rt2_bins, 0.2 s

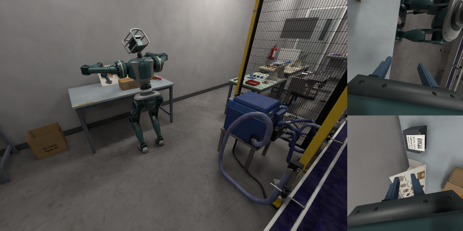R 691 -267 1053, 70 36 -62, -66 -2 -76, 30. L 315 307 957, -44 -25 -86, -89 2 45, 70. Base. Camera -1541 616 1503, 71 -48 -51, -56 -83 0

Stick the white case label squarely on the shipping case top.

0 128 128 109 128 128 128 184 128 128 109 128 128 128 93 128 128 128
